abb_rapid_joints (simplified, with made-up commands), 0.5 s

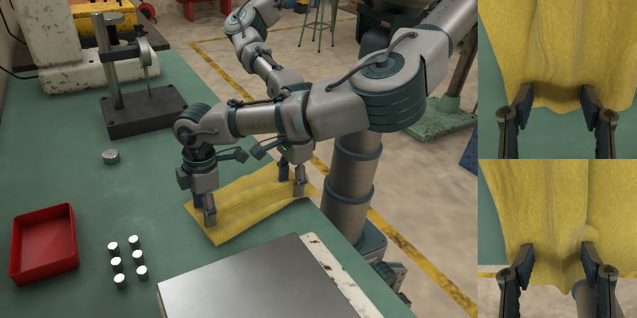R joints 55 -4 -96 83 55 -83 88, 327 138 18, 0 1 -100, 5 -100 -1, 53. L joints 65 23 -90 67 72 -71 -130, 545 141 17, 0 -1 -100, -5 100 -1, 53. Torso joints 509. Base. Camera 688 670 560, -32 -74 -60, -92 40 -1
T_ROB_R: MoveAbsJ [55.5,-4.0,-95.7,82.5,55.5,-82.8,87.6], v10, fine, tool0;
T_ROB_R: g_MoveTo 52.8;
T_ROB_L: MoveAbsJ [64.8,23.0,-90.5,67.0,71.9,-71.3,-130.1], v10, fine, tool0;
T_ROB_L: g_MoveTo 53.3;
Set_torso [509.3];
Set_base [0.0,0.0,0.0];

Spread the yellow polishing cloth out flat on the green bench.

T_ROB_R: MoveAbsJ [59.8,-3.9,-92.9,88.0,59.3,-87.9,90.3], v150, fine, tool0;
T_ROB_L: MoveAbsJ [68.6,26.6,-88.7,74.3,73.5,-76.5,-127.7], v150, fine, tool0;
Set_base [0.1,0.0,0.0];
